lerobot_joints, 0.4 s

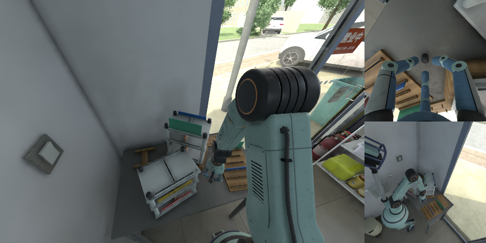R joints 14 25 135 7 14 -36, 313 -87 53, 0 0 -100, 96 26 0, 33, tips 0 -24 147, 21 12 146, -21 12 146. Torso joints 286. Base. Camera 52 183 747, 72 -24 -65, -31 -95 0
{"j1.pos": 14.3, "j2.pos": 24.8, "j3.pos": 134.7, "j4.pos": 6.7, "j5.pos": 13.9, "j6.pos": -36.0, "grip.pos": 23, "thumb_x.pos": 0.0, "thumb_y.pos": -24.2, "thumb_z.pos": 146.7, "index_x.pos": 21.0, "index_y.pos": 12.2, "index_z.pos": 146.2, "middle_x.pos": -21.0, "middle_y.pos": 12.1, "middle_z.pos": 146.2, "t1.pos": 286.3, "forward.pos": 0.0, "left.pos": 0.0, "turn_left.pos": 0.0}

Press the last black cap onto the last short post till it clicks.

{"j1.pos": 14.5, "j2.pos": 26.0, "j3.pos": 134.5, "j4.pos": 7.4, "j5.pos": 12.8, "j6.pos": -37.0, "grip.pos": 23, "thumb_x.pos": 0.0, "thumb_y.pos": -24.1, "thumb_z.pos": 146.7, "index_x.pos": 22.0, "index_y.pos": 11.7, "index_z.pos": 145.4, "middle_x.pos": -21.0, "middle_y.pos": 12.0, "middle_z.pos": 146.2, "t1.pos": 286.3, "forward.pos": 0.0, "left.pos": 0.0, "turn_left.pos": 0.0}
